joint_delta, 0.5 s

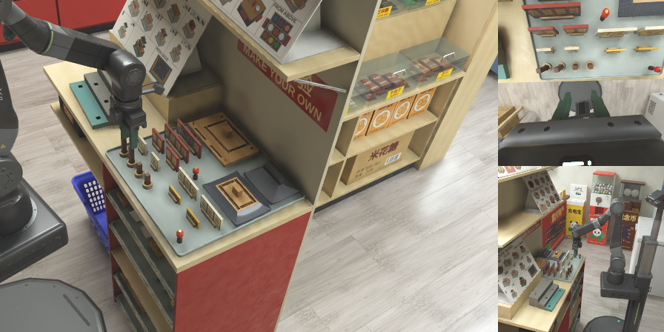R joints 5 15 107 0 58 3, 395 -94 178, 0 -1 -100, -13 -99 1, 37. Torso joints 487. Base. Camera -240 -1009 1179, 57 44 -69, 70 -70 12

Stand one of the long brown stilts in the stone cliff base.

R355588471503440668500
